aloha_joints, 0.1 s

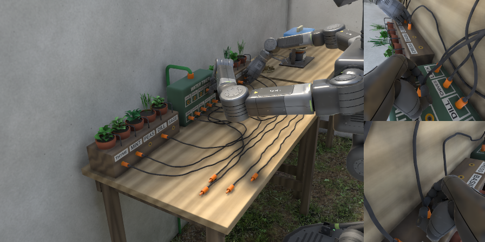R joints 95 55 -106 59 122 -46 -124, 646 -448 831, 66 -28 -70, -6 91 -42, 0, tips 19 36 104, 19 53 107, 7 44 65, -10 40 58, -21 40 52. L joints 83 14 -77 74 66 -47 -48, 646 -54 898, 67 4 -74, 4 100 9, 0, tips 19 -37 104, 19 -53 106, 6 -44 66, -9 -40 59, -21 -40 53. Torso joints 227. Base. Camera -142 1270 1524, 53 -73 -44, -82 -56 -6
[1.448, 0.249, -1.339, 1.283, 1.145, -0.820, -0.836, 0.00, 0.019, -0.037, 0.104, 0.019, -0.053, 0.106, 0.006, -0.044, 0.066, -0.009, -0.040, 0.059, -0.021, -0.040, 0.053, 1.654, 0.954, -1.850, 1.033, 2.133, -0.796, -2.163, 0.00, 0.019, 0.036, 0.104, 0.019, 0.053, 0.107, 0.007, 0.044, 0.065, -0.010, 0.040, 0.058, -0.021, 0.040, 0.052, 0.227, 0.000, 0.000, 0.000]

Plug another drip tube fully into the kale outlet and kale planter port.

[1.451, 0.241, -1.331, 1.238, 1.163, -0.809, -0.871, 0.00, 0.019, -0.046, 0.101, 0.021, -0.044, 0.102, 0.006, -0.043, 0.064, -0.009, -0.041, 0.058, -0.021, -0.040, 0.052, 1.649, 0.924, -1.838, 0.985, 2.146, -0.800, -2.181, 0.00, 0.019, 0.045, 0.101, 0.021, 0.043, 0.101, 0.007, 0.045, 0.063, -0.010, 0.041, 0.057, -0.021, 0.041, 0.052, 0.228, 0.000, 0.000, 0.000]
